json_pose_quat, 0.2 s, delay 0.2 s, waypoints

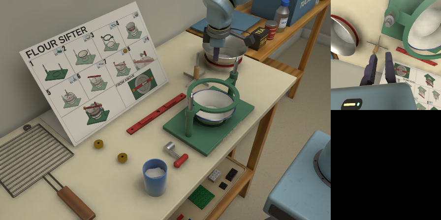R 520 -8 987, 6 -14 -99, -50 85 -15, 20. Camera 101 701 1509, 49 -55 -68, -75 -66 0
{"arm": {"position": [0.520, -0.008, 0.987], "rotation": [0.010, -0.263, 0.962, -0.073], "gripper": 0.020}}

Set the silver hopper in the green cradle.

{"arm": {"position": [0.548, -0.058, 0.985], "rotation": [0.023, -0.201, 0.967, -0.157]}}
